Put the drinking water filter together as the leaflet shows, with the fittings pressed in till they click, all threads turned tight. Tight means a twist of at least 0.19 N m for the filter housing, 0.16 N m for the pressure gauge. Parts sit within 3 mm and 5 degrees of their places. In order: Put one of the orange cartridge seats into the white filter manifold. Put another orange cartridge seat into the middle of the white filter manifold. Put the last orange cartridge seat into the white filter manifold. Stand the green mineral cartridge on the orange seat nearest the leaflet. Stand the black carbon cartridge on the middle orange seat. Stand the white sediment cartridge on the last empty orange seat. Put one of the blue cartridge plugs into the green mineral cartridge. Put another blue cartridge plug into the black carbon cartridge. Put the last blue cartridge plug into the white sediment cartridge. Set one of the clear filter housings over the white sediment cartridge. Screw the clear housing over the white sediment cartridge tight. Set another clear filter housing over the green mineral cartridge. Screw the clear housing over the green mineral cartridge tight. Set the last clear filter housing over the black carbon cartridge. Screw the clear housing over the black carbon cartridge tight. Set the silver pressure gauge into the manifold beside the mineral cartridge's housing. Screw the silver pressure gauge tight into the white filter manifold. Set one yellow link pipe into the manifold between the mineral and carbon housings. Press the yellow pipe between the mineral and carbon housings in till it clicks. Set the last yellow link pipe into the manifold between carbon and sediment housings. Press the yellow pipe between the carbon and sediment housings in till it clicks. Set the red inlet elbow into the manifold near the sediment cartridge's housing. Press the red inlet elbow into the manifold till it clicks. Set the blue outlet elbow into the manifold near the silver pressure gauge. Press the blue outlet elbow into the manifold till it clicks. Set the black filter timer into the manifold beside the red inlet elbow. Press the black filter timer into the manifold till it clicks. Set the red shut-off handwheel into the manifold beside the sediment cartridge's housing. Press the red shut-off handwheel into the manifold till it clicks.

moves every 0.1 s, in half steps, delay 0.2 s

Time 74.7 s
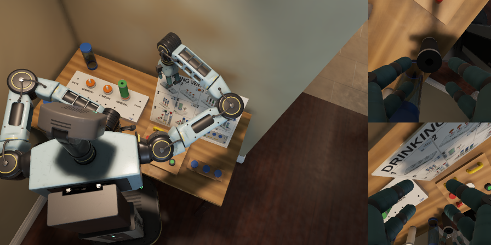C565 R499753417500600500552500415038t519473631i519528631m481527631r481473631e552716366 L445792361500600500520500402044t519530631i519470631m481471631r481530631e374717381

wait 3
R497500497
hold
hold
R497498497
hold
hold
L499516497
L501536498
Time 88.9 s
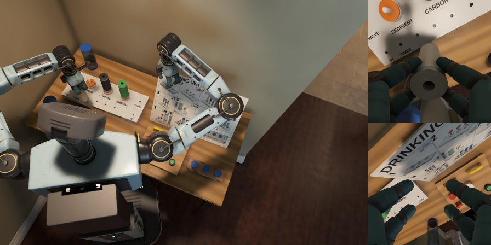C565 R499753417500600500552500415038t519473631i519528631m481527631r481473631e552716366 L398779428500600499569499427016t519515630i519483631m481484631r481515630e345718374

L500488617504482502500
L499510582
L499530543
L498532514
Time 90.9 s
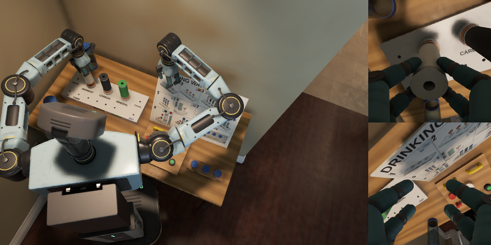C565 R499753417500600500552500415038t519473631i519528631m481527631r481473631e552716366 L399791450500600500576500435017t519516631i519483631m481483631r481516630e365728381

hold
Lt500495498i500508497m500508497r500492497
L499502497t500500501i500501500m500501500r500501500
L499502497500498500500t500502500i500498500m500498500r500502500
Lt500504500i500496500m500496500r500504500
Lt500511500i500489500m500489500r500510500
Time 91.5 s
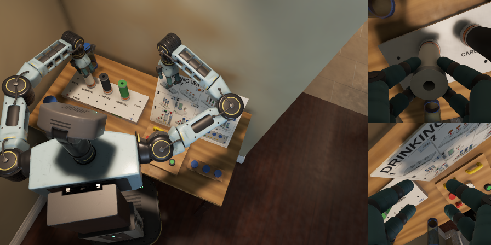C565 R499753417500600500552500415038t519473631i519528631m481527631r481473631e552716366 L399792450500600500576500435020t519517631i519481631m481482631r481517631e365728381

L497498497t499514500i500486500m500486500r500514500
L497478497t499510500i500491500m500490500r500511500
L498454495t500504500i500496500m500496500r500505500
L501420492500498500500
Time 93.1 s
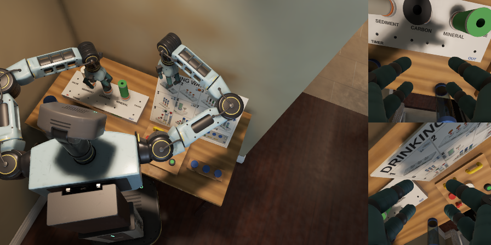C565 R499753417500600500552500415038t519473631i519528631m481527631r481473631e552716366 L428775415499600501600501493044t519530631i519470631m481470631r481530631e361712378

L522614468
L508606486499494497500
L501586494e512534507
L499552497e509518504
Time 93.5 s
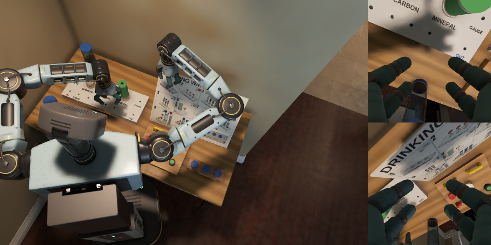C565 R499753417500600500552500415038t519473631i519528631m481527631r481473631e552716366 L434791408499600500600501505044t519530631i519470631m481470631r481530631e364718380

L499526497e504510502
hold
hold
hold
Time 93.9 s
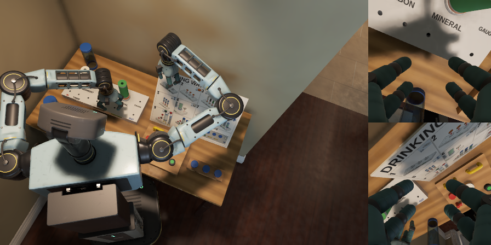C565 R499753417500600500552500415038t519473631i519528631m481527631r481473631e552716366 L434798408500600500600500505044t519530631i519470631m481470631r481530631e365720381

hold
B499498497
B497494489
B493488477
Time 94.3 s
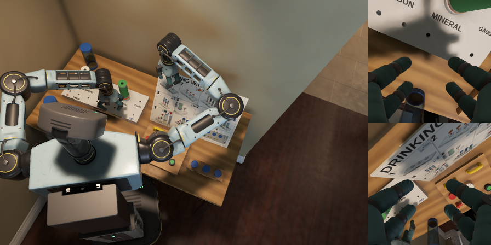C565 R499753417500600500552500415038t519473631i519528631m481527631r481473631e552716365 L435798408500600500600500505044t519530631i519470631m481470631r481530631e366721381

B489481465
B484475453
B481469443
L502498496 B478465435
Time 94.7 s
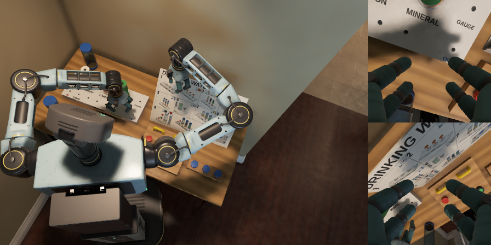C565 R521753405500600500542500409038t519473631i519528631m481527631r481473631e565716351 L455798403500600500600500493044t519530631i519470631m481470631r481530631e381720384

B476462429
B474460424
B473459420
B473459420
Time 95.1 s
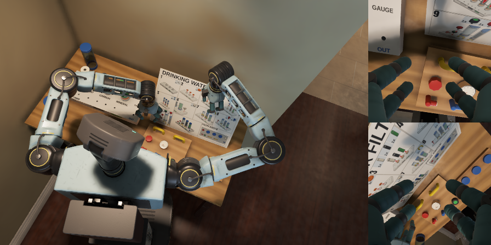C565 R553753382500600500525500403038t519473631i519528631m481527631r481473631e589716316 L488798392500600500597500475044t519530631i519470631m481470631r481530631e415720386

B473459421
B475461425
B477464430
B479467438
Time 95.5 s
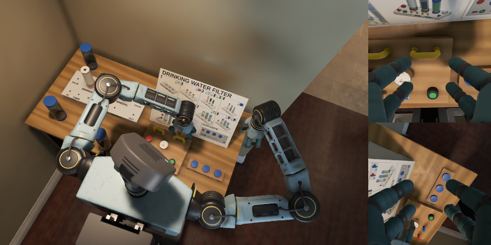C565 R589753339500600500499500400038t519473631i519528631m481527631r481473631e605716272 L529797365500600500587500451044t519530631i519470631m481470631r481530631e452720380

B482471446
B486477457
B490483468
B494490480
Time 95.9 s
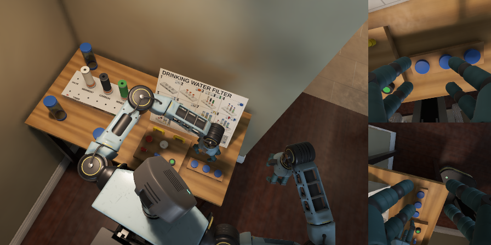C565 R604753311500600500484500401038t519473631i519528631m481527631r481473631e611716240 L549797346500600500579500439044t519530631i519470631m481470631r481530631e477721371

hold
hold
hold
hold
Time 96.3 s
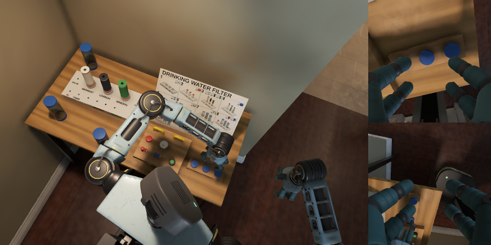C565 R606753307500600500482500402038t519473631i519528631m481527631r481473631e611716233 L551798343500600500578500437044t519530631i519470631m481470631r481530631e482721369

hold
hold
hold
hold
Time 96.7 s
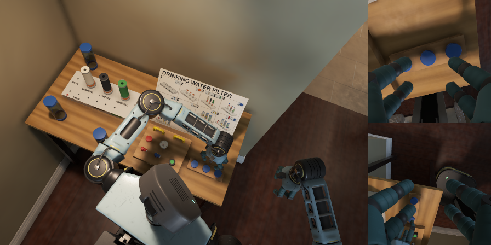C565 R606753306500600500482500402038t519473631i519528631m481527631r481473631e611716232 L551797343500600500578500437044t519530631i519470631m481470631r481530631e482721369

hold
hold
hold
L498514499
L496530500
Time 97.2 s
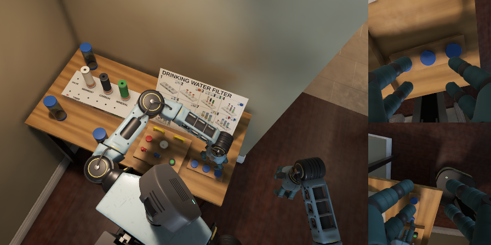C565 R606753307500600500482500402038t519473631i519528631m481527631r481473631e611716232 L551798343500600500578500437044t519530631i519470631m481470631r481530631e482721369

L495556502500498500500
L495576502
L495588502500496500500
L495592502
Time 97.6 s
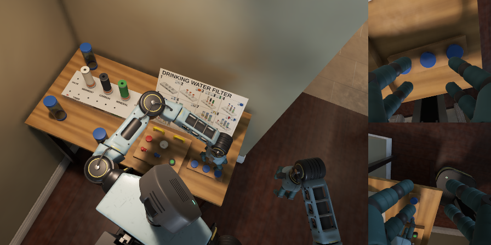C565 R606753307500600500482500402038t519473631i519528631m481527631r481473631e611716233 L551803343500600500578500438044t519530631i519470631m481470631r481530631e483724368

L495580502
L496566500501498498500
L496548500
L496534498
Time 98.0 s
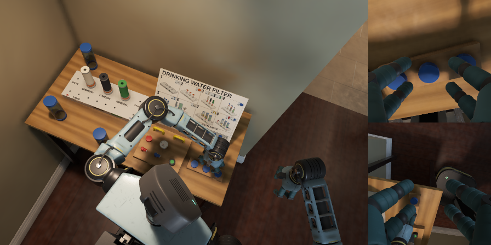C565 R606753307500600500482500402038t519473631i519528631m481527631r481473631e611716232 L551819344499600500579500439044t519530631i519470631m481470631r481530631e485732367

hold
L498508499
hold
Lt499500500
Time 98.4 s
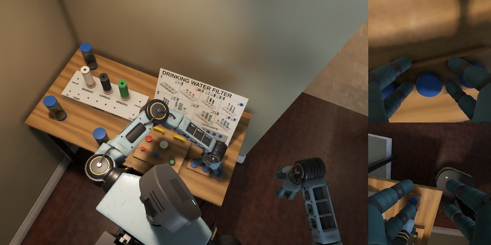C565 R606753307500600500482500402038t519473631i519528631m481527631r481473631e611716232 L551823344500600500579500439044t519530631i519470631m481470631r481530631e486734367

hold
hold
L498500499
L496498498
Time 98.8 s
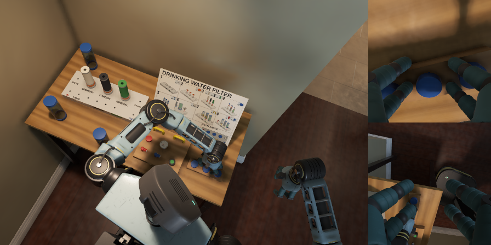C565 R606753307500600500482500402038t519473631i519528631m481527631r481473631e611716233 L551823344500600500579500439044t518530631i519470631m481470631r481530631e486734367

Lm500501500
hold
L497496501
hold
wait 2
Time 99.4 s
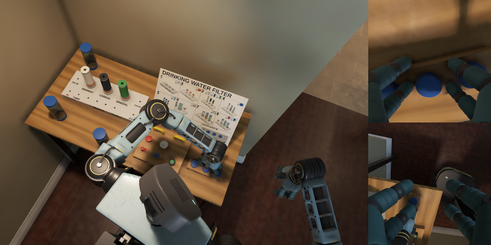C565 R606753307500600500482500402038t519473631i519528631m481527631r481473631e611716233 L551822344500600500579500439044t518530631i519470631m481470631r481530631e486734367

L498500499m500503501r500497501
Lm500507499r500493499
hold
Lm500507499r500493499
Lm500507498r500493498
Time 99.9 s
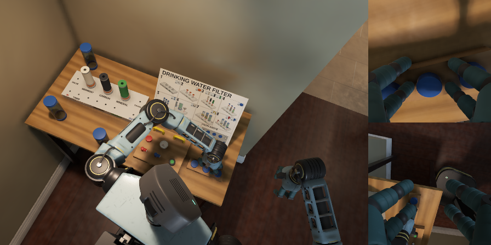C565 R606753307500600500482500402038t519473631i519528631m481527631r481473631e611716232 L551822344500600500579500439044t518530631i519470631m481475631r481525630e486734367

hold
hold
hold
hold
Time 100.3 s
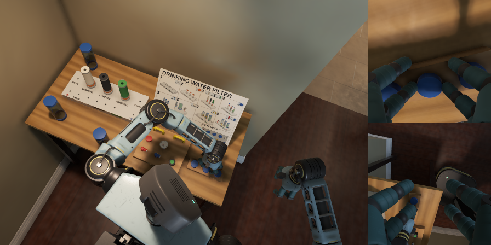C565 R606753307500600500482500402038t519473631i519528631m481527631r481473631e611716233 L551822344500600500579500439044t518530631i519470631m481476630r481524630e486734367

L496478498
L496456500
L491424505
L481406514
L456404536
L429418559
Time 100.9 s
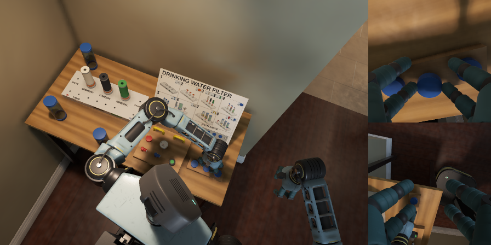C565 R606753307500600500482500402038t519473631i519528631m481527631r481473631e611716232 L550815344500600500579500439044t518530631i519470631m481476630r481524630e483729369

L406436577500502500500
L393450587e386460538
L389458592
L386460593
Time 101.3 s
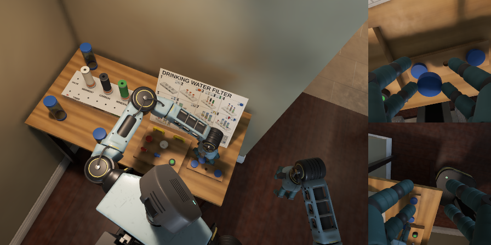C565 R606753307500600500482500402038t519473631i519528631m481527631r481473631e611716232 L538801355501600500579499439044t518530631i519470631m481477630r481524630e467721376

L386462593
L386462593
L386464593499502502500
L386464593
